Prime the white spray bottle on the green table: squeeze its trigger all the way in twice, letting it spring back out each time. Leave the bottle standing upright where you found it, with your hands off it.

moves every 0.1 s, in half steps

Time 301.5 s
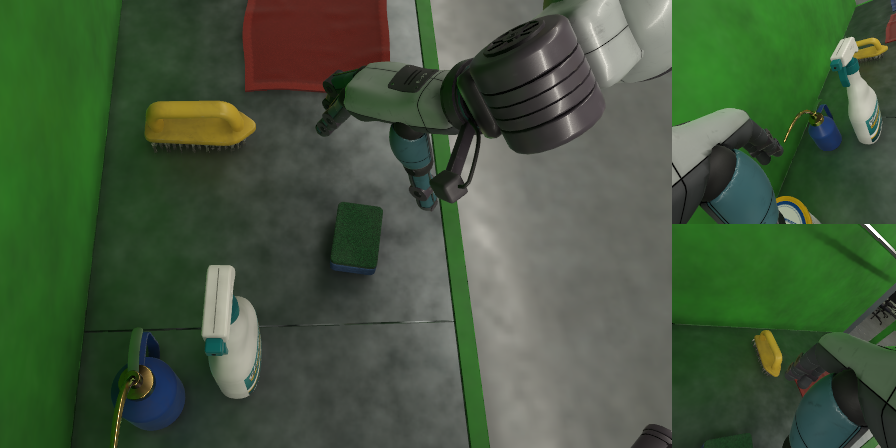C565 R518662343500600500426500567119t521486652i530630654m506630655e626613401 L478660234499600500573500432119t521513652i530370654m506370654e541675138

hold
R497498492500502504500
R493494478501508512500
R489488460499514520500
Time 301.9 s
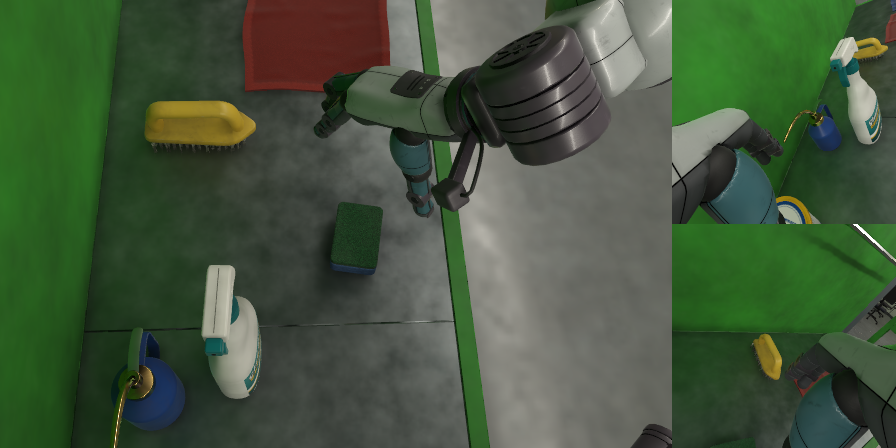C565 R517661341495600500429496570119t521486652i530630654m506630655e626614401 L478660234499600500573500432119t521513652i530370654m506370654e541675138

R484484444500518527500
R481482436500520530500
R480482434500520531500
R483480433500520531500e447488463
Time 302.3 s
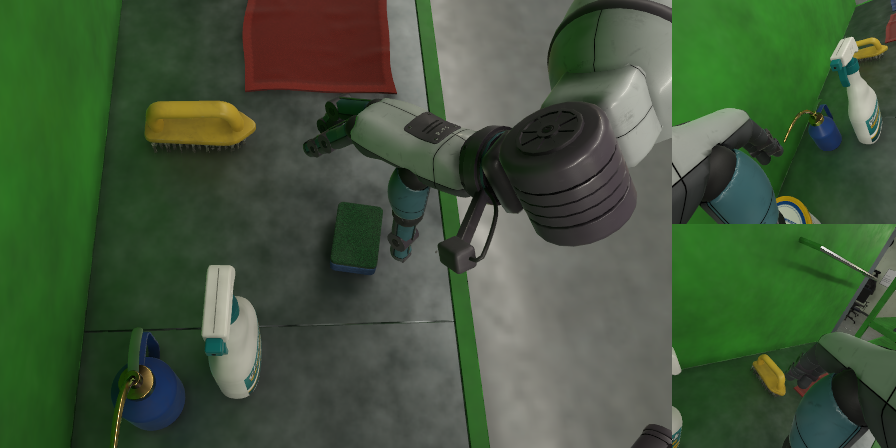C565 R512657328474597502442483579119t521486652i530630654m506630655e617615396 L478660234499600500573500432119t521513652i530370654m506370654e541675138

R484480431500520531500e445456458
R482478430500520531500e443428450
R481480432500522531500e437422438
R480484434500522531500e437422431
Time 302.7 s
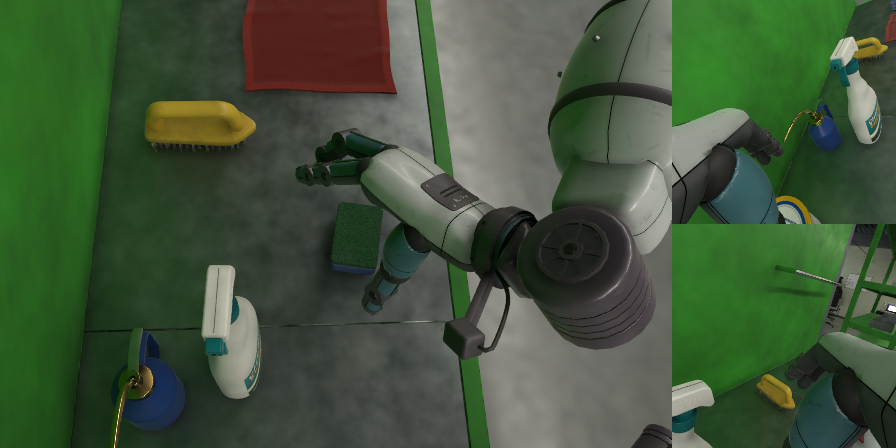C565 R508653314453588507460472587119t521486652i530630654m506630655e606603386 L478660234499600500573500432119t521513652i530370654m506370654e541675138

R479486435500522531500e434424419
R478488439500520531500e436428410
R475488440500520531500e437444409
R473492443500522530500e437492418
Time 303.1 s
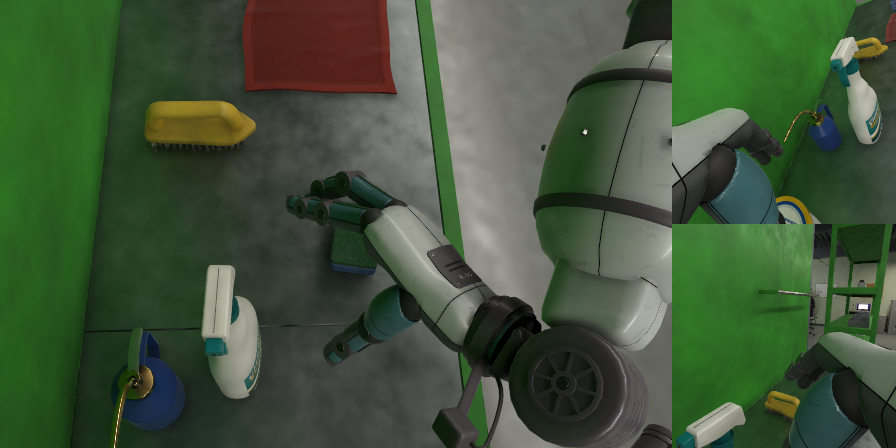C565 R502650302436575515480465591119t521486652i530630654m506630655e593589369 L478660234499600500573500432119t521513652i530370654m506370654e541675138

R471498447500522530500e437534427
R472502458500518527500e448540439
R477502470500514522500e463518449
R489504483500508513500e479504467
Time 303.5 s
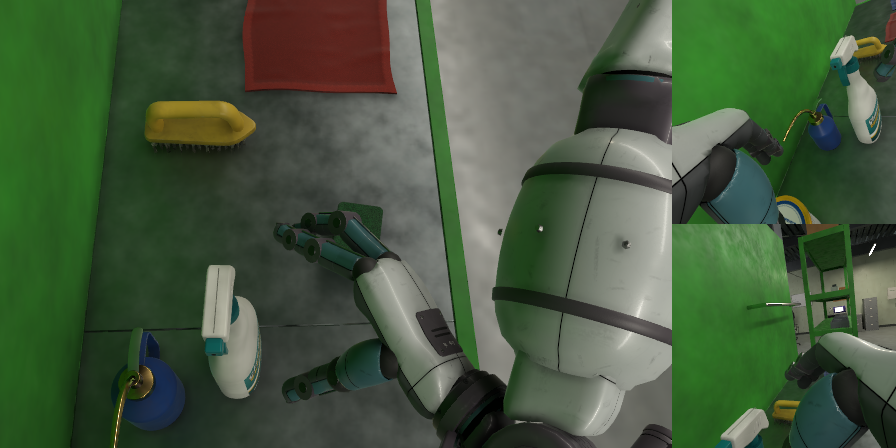C565 R497650294426564523497463593119t521486652i530630654m506630655e582595356 L477661234500600500573500432119t521513652i530370654m506370654e541675138

hold
R500500500
R501504503
hold
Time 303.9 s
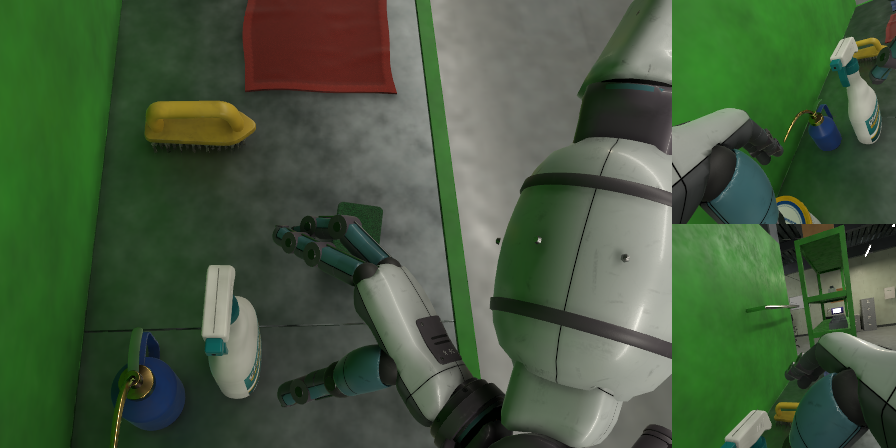C565 R496649294426562524498463593119t521486652i530630654m506630655e581594354 L478660234499600500573500432119t521513652i530370654m506370654e541675138

hold
R489510503e497524505
R476520508t500501500i500499500m500499500e495544509
R461534514t500504501i500498501e494558511
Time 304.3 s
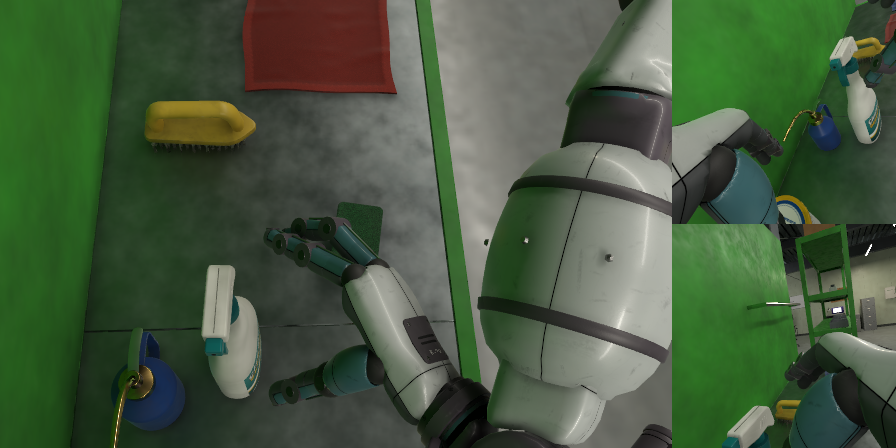C565 R493652295426563524498463593119t521487652i530629654m506630654e580599355 L478660234499600500573501432119t521513652i530370654m506370654e541675138

R453534516500500500500t500501500i500499500m500499500e493566505
R456542515m500498500e495564506
R460536513t500502501i500497501e497556505
R463528510m500496500e496540498
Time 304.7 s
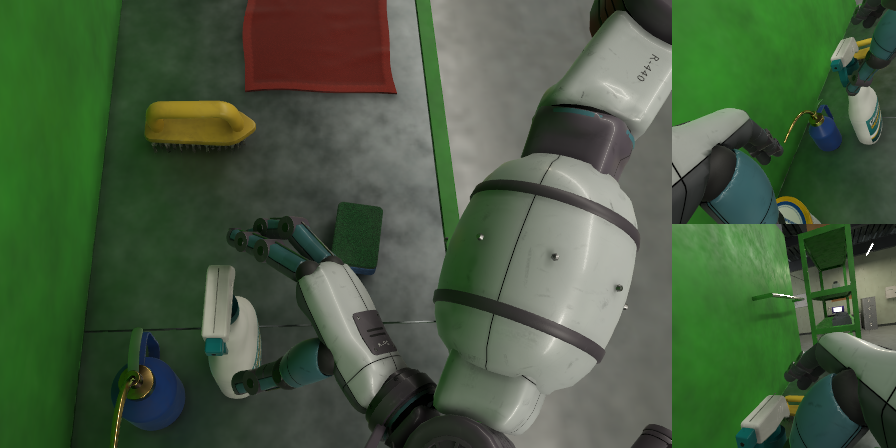C565 R484659298426563524498463593118t521489653i530627654m506628654e579611356 L478660234499600500573501432119t521513652i530370654m506370654e541675138

R469530508t500505501i500496501m500498500e496544498
R474522507t500506500i500495500m500496500e498532499
R481518506i500495500m500494500
R488510505t500504500m500495500
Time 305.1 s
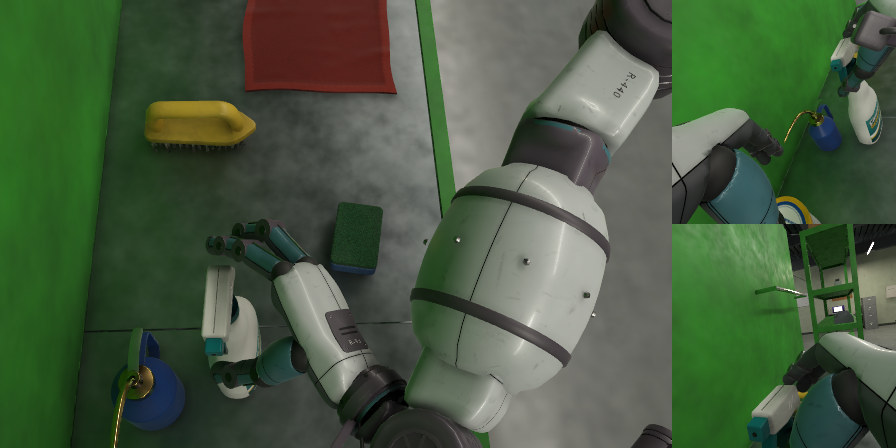C565 R479664299426563524498463593105t522496653i530620655m506622654e579617355 L478660234499600500573500432119t521513652i530370654m506370654e541675138

R495508502t500505500i500497500m500495500
Ri500497500m500495500
Ri500497500m500495500
Rt500503500i500499500m500499500
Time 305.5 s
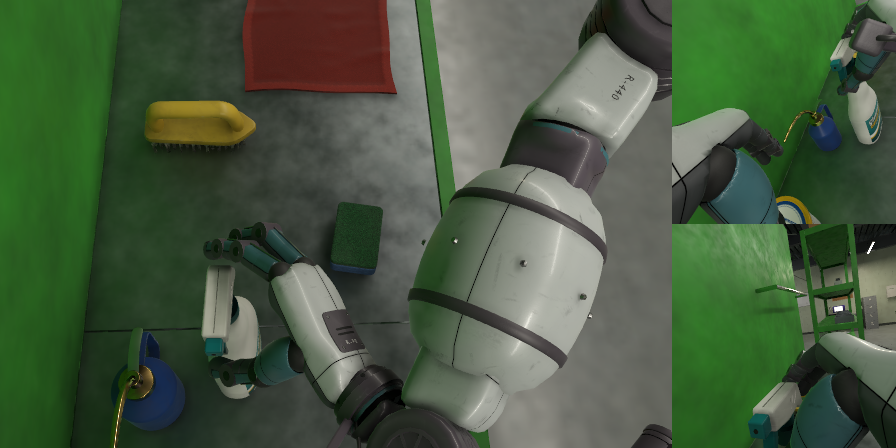C565 R479664299426563524498463593096t522500653i530617655m506616654e578618355 L478660234499600500573500432119t521513652i530370654m506370654e541675138

Rt500513501i500493501m500496500
Rt500503500i500499500m500497500
R500500500t500499500i500498499m500496500
Rt499500500i500503499m500499500
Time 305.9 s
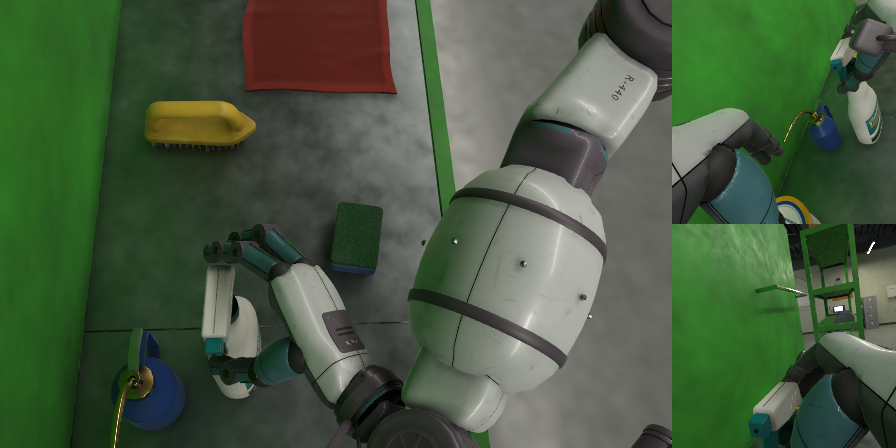C565 R479664299426563524498463593090t522503653i530614655m506613654e578618355 L478660234499600500573500432119t521513652i530370654m506370654e541675138

Rt500509500i500498500m500498500
Rt500516500i500493501m500496500
R501500503503500499500t501524499i500487501m500493500e501508503
R500500504505500498500t501526499i500484501m500492500e501512503
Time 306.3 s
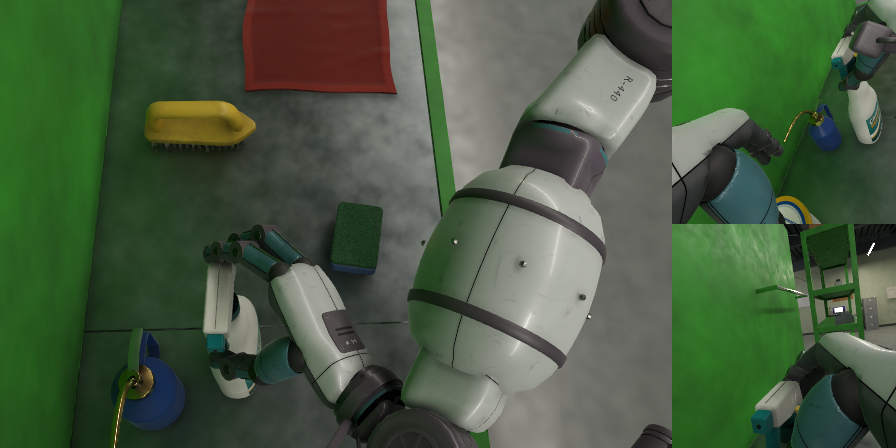C565 R479664300426563524498462592079t521511654i530612655m506610655e578618355 L478660234500600500573500432119t521513652i530370654m506370654e541675138

R499500506508500497500t502524498e500506500
R498500508508502497500t503525497i499480499m500488499
R499500506508502497500t504524496i499480498m500488498
R501500503t504525496i499480498m500488498
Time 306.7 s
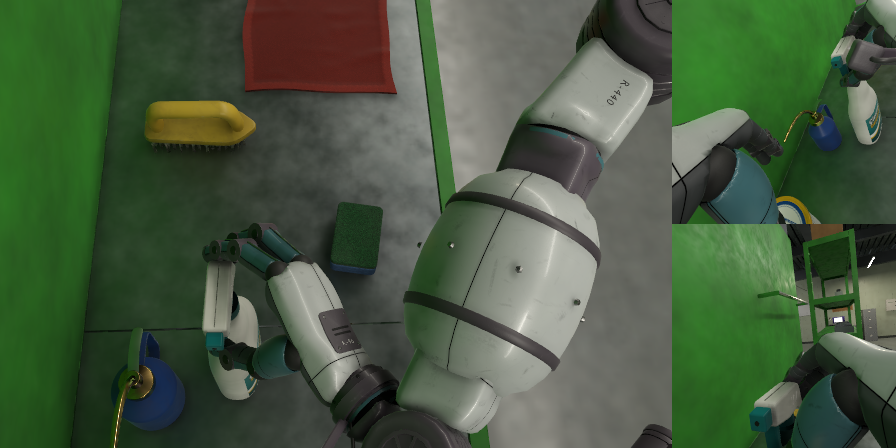C565 R479665301428563529498457590070t522514654i529607655m506604654e578618354 L478660234499600500573500432119t521513652i530370654m506370654e541675138

Rm500491499
Ri500483499m500493499
Rt502528496
hold
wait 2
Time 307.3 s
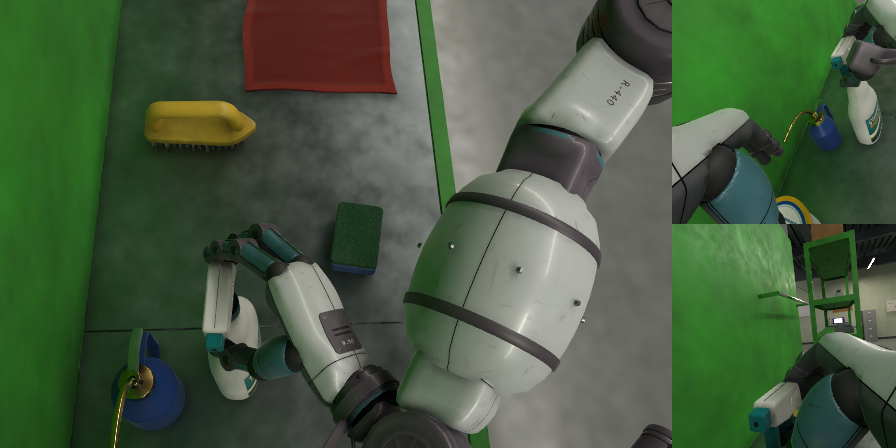C565 R479665301428563529498457590070t522514653i529607655m506604654e578618354 L478660234499600500573500432119t521513652i530370654m506370654e541675138

R500500500502500501500t501526496i500484499
Rt501519498i500488500m500495500
R501498498t500506500i500496500m500498500
R501498498t500500501i500501500m500501500
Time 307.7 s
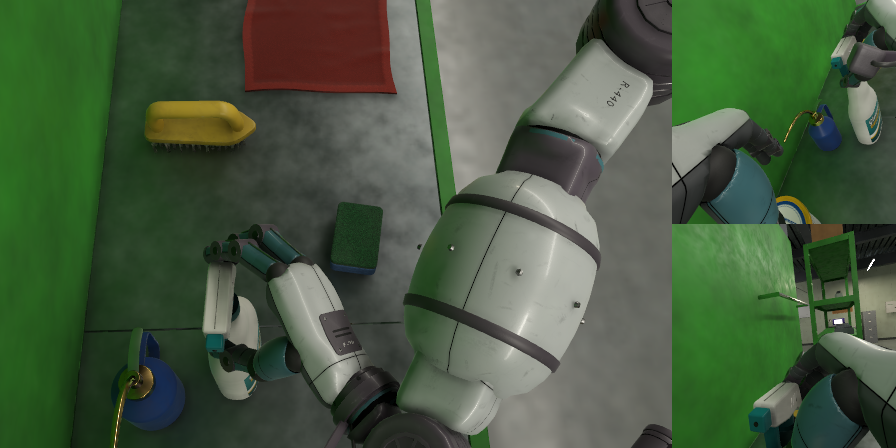C565 R479664301427562529498456590073t522512654i529607655m506604654e578618354 L478660234500600500573500432119t521513652i530370654m506370654e541675138

R500498496495498502500t500499500
R501498494492498503500m500501500
R500500496492500503500t498504500i500499500
R500500496493500501500t498500500i500504500m500504500
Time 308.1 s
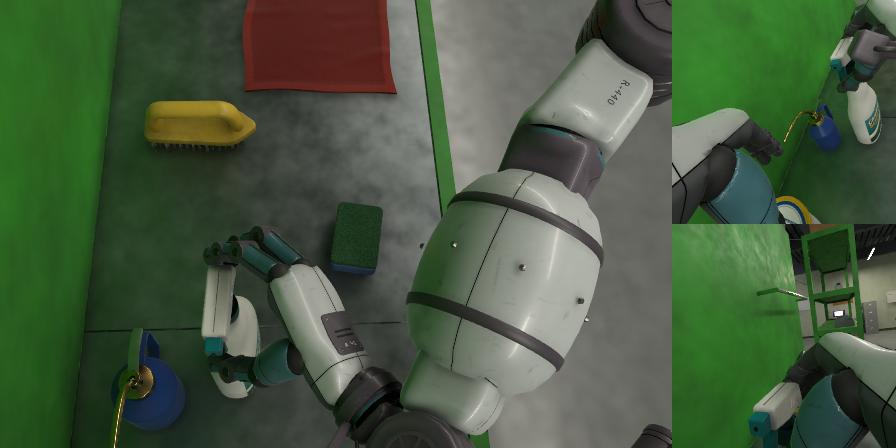C565 R479664299426563525498461592084t523505653i529611655m506608655e578619355 L478660234499600500573500432119t521513652i530370654m506370654e541675138

Rt498496500i500508500m500508500
Ri501509500m500508500
Rt499496500i501504500m500505500
Rt500501500i500498500m500498500
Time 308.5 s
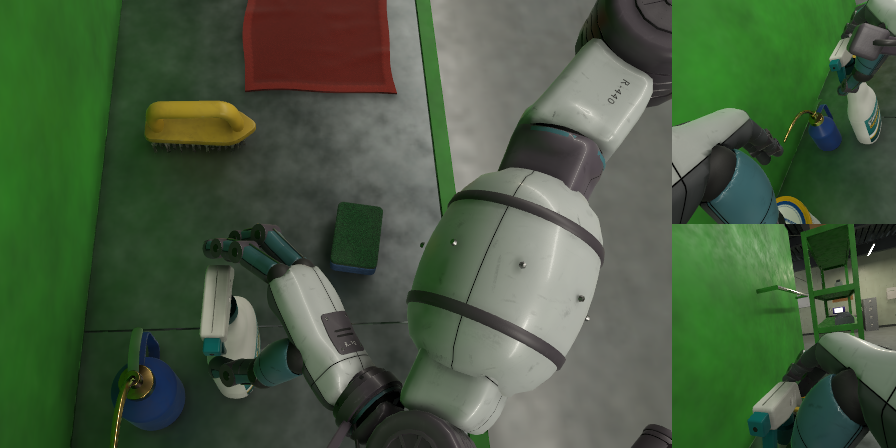C565 R479664299426563524498462593096t521501653i530619655m505616655e578620355 L478660234499600500573500432119t521513652i530370654m506370654e541675138

Rt500504500i500495500m500495500
R500500500502500501500i500495500
R501500503504500500500t500504500i500496500m500495500
R499502506507500499500t500499500i500494500m500495500
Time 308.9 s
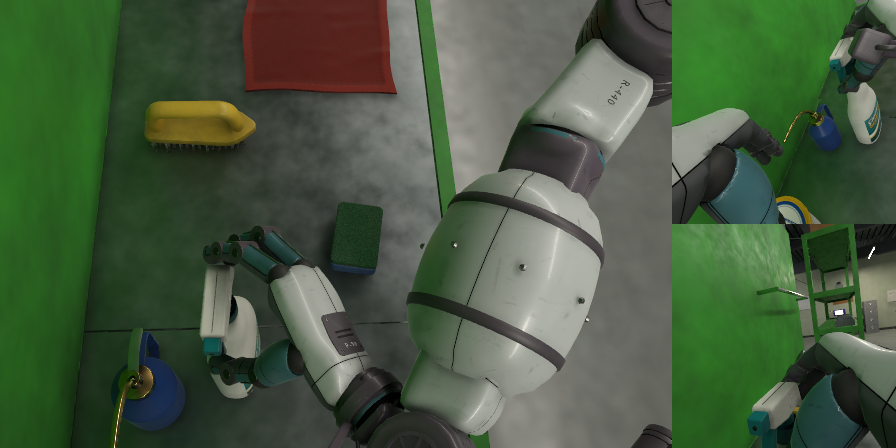C565 R479664299426563525498460592086t522504653i530613655m506610655e578619355 L478660234499600500573500432119t521513652i530370654m506370654e541675138

R498502508508502497500m500495500
R500502509508502497500i500500499m500495500
R500500504507500499500t499501500i500502500m500495500
R500500504505500498500t499501500i500499500m501500500
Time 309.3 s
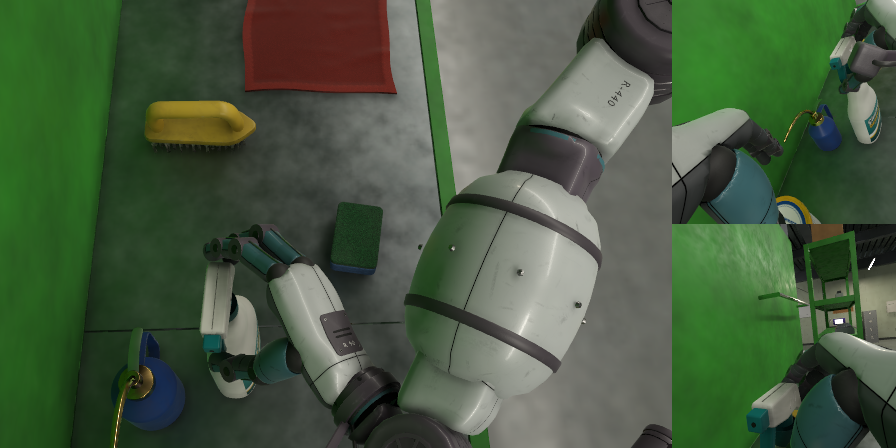C565 R479664300427562529498456590088t523500653i530612654m505605655e578618354 L478660234499600500573500432119t521513652i530370654m506370654e541675138

Rt499513501i500491501m500497500
Rt500525500i500484500m500494499
R500502500500500500500t500533499i500481499m500491498
Ri499482499m500491498
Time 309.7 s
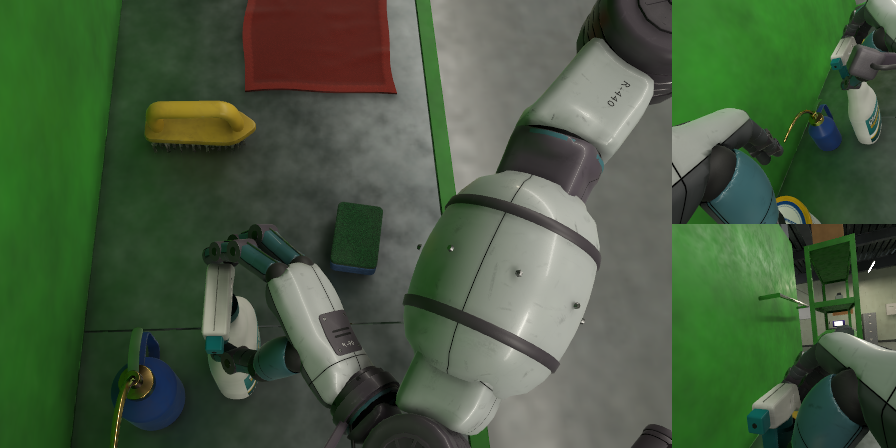C565 R479665301428562530498455589071t519511654i530604655m506601654e578618354 L478660234500600500573500432119t521513652i530370654m506370654e541675138

Rt504528497i499480498m500488498
Rt505526497i499479498m500488499
hold
Rt505527497
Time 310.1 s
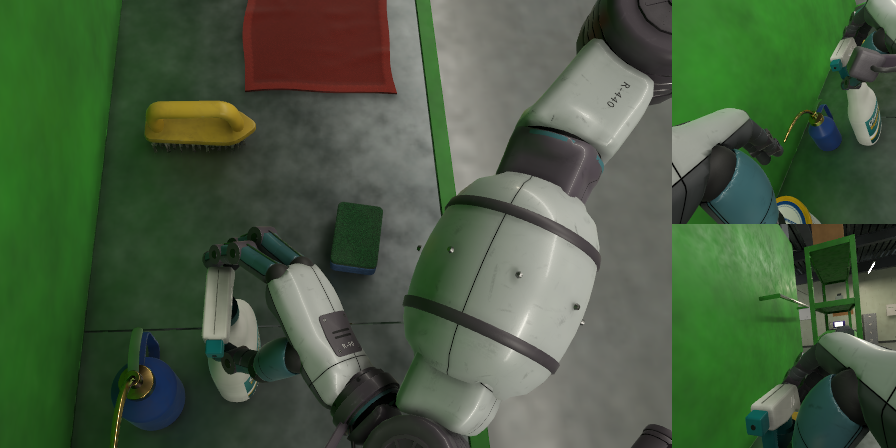C565 R479664301428562530498455589070t520510653i530602655m506599654e578618354 L478660234499600500573500432119t521513652i530370654m506370654e541675138

Rt505529497i499482498m500491499
hold
Rt505526498i499484499m500493499e501510503
R499500497502500501500t505524498i500485499e500518500
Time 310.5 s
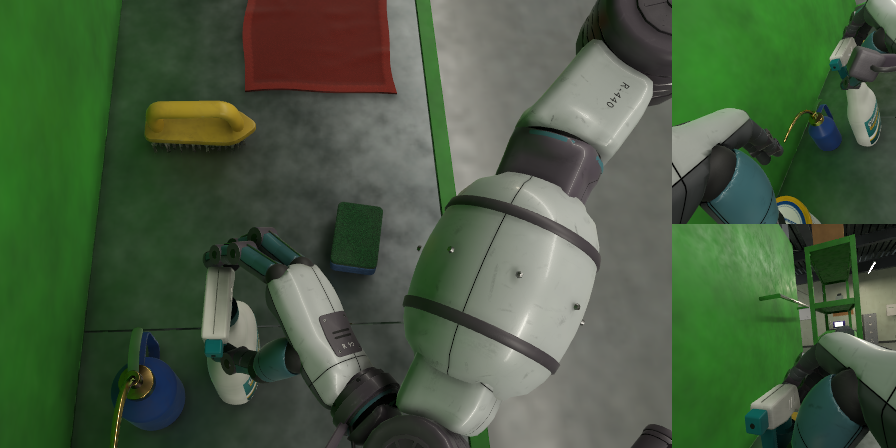C565 R479664301428562530498455589070t521510654i530602655m505599654e578618354 L478660234500600500573500432119t521513652i530370654m506370654e541675138

R500500496t502512500i500492500m500497500e500518500
R500500496t499500500i500499500m500499500
R500500496495500502500t499500500i500501500m500501500
R500500496492500503500t499500500m500501500
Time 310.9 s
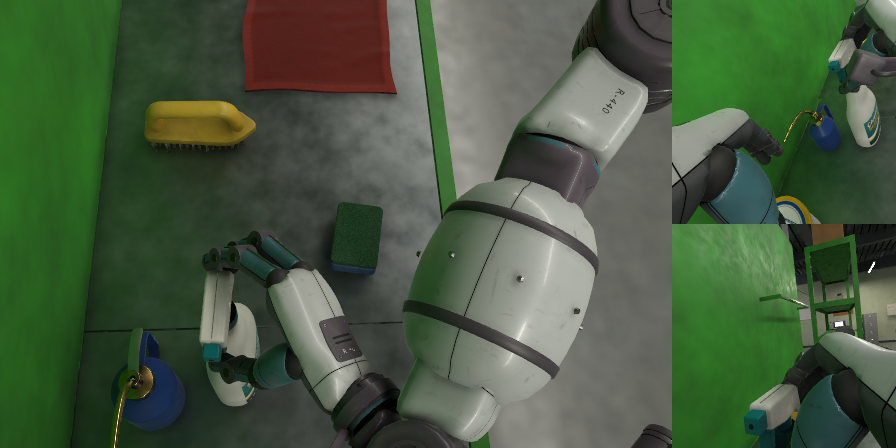C565 R479664299427562529498456590079t522503653i530605655m505601655e578620353 L478660234499600500573500432119t521513652i530370654m506370654e541675138

R500500496490500502500
R500500496492498503500t499504501i500499500m500500499
R500500496495498502500t499500501i500506500m500507500
Rt499498500i500511499m501514499
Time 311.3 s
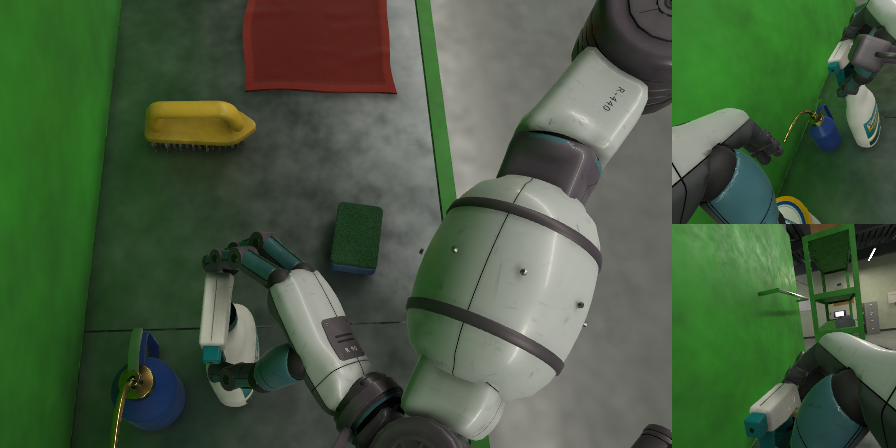C565 R479664298426563525498460592087t522500654i530609655m505606654e578622354 L478660234499600500573500432119t521513652i530370654m506370654e541675138

Rt499496500i500513499m501518499
Rt499495500i500507500m500510500
Rt499497500i500501501m500502501
Rm500497501
Rt500502500i500498500
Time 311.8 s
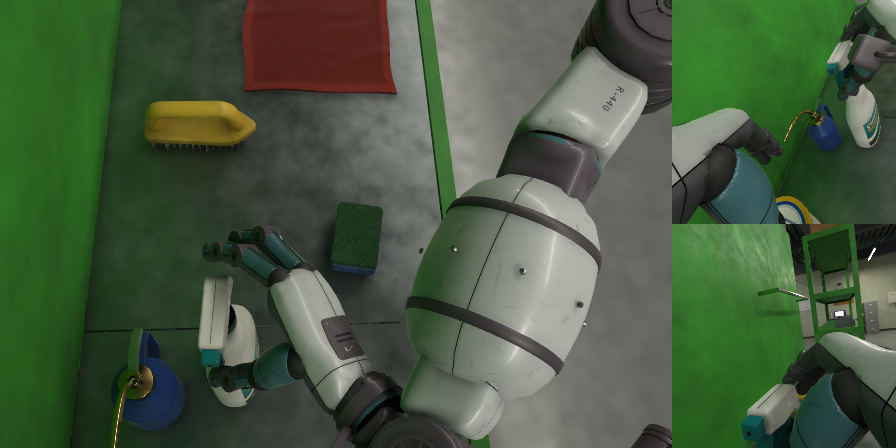C565 R479664298426562525498460592102t521495653i530617655m506618655e578622354 L478660234499600500573500432119t521513652i530370654m506370654e541675138

hold
R500500500
hold
Rt501501500
hold
Rt501496500i500505500m500505500
R503498499t500495500
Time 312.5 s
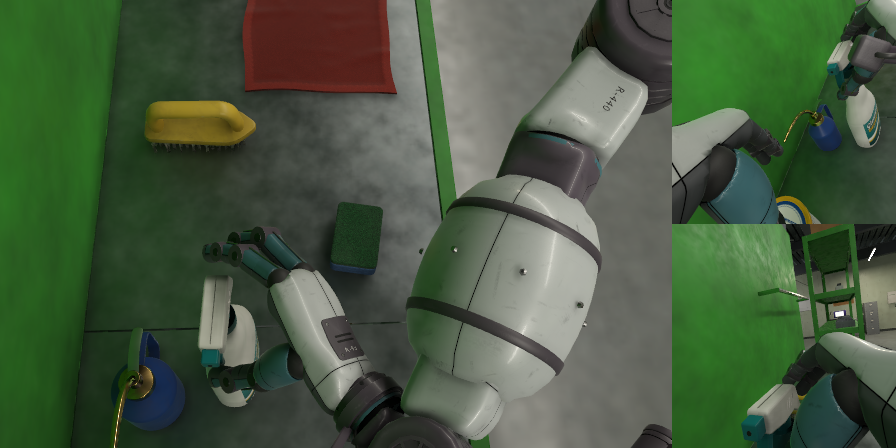C565 R479664298426562525498460592105t522494653i530619655m506619655e578622354 L478660234499600500573500432119t521513652i530370654m506370654e541675138

R507494499i500504500
R513488496t500496499i500505500m500505499
R524480492t500497499m500504500
R538468488t500496499i500504500m500507500
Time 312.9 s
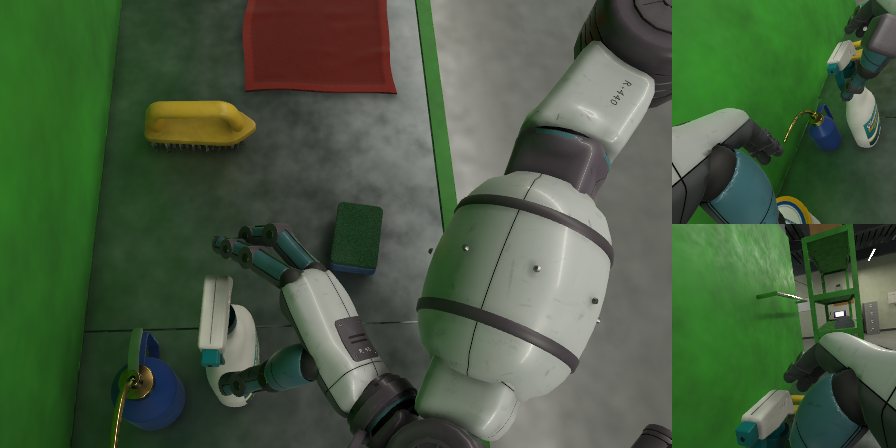C565 R482661297426562525498460592116t521489652i530626655m506625655e579621355 L478660234500600500573500432119t521513652i530370654m506370654e541675138

R550456486497500501500i500504499m500506500e504428505
R562446485496500500500e506380497
R571438485496502500500e511356488
R574438480496502498500e516358481
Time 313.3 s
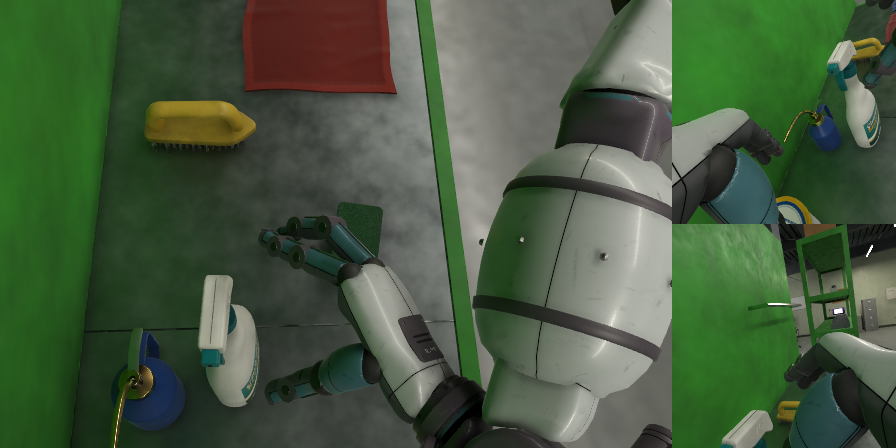C565 R495650294425562524498463593119t521486652i530627654m506630654e580601355 L478660234500600500573500432119t521513652i530370654m506370654e541675138

R564446481e516380477 Le500498500
R546460485i500503499e514414478
R527480491e509450487
hold
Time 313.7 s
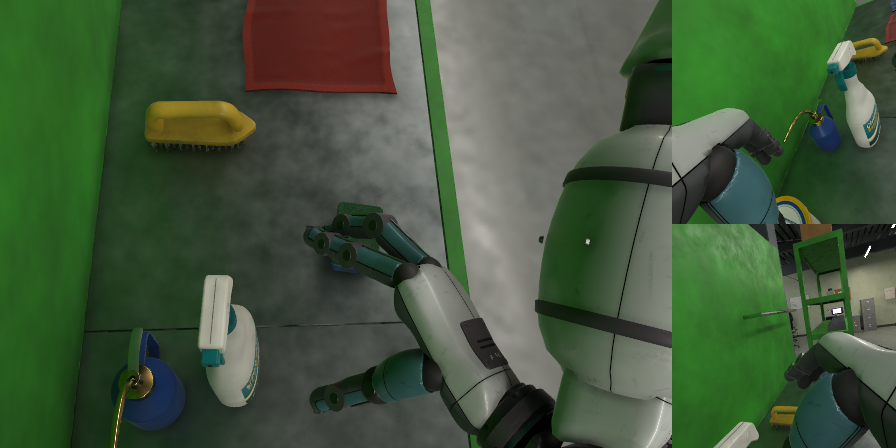C565 R504643291426563523498463593119t521486652i530629654m506630654e583582351 L478660234500600500573500432119t521513652i530370654m506370654e541675138

R500498500
hold
hold
hold
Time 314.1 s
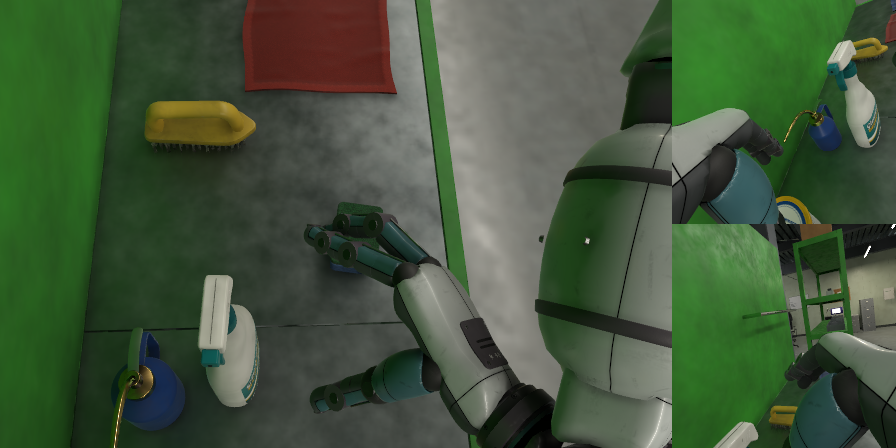C565 R504643291426563524498463593119t521486652i530629654m506630654e583582351 L478660234499600500573500432119t521513652i530370654m506370654e541675138

hold
hold
hold
hold
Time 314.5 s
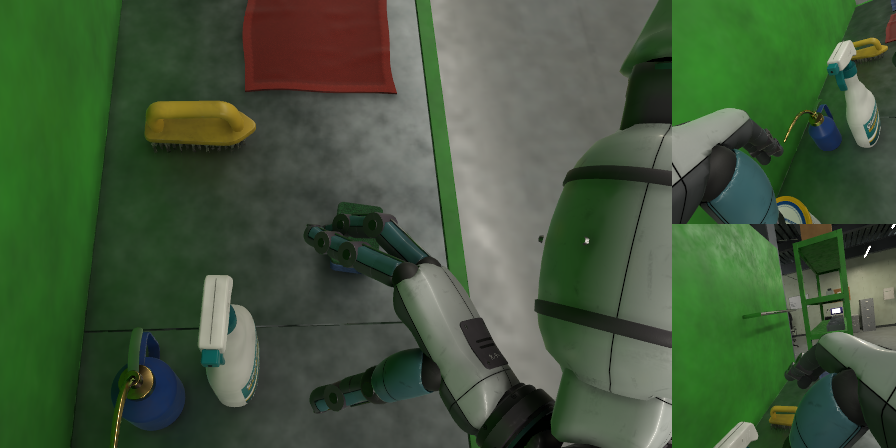C565 R504643291426563524498463593119t521486652i530629654m506630654e583582351 L478660234499600500573500432119t521513652i530370654m506370654e541675138

hold
hold
hold
hold
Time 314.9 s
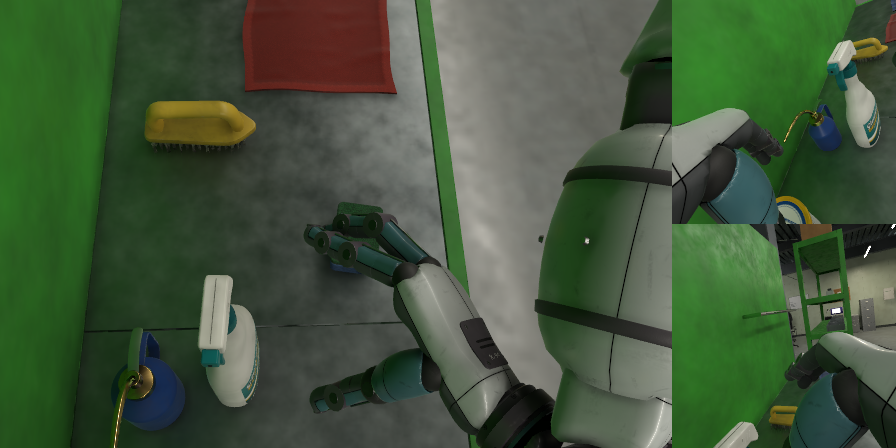C565 R504643291426563524498463593119t521486652i530629654m506630654e583582351 L478660234499600500573500432119t521513652i530370654m506370654e541675138

done
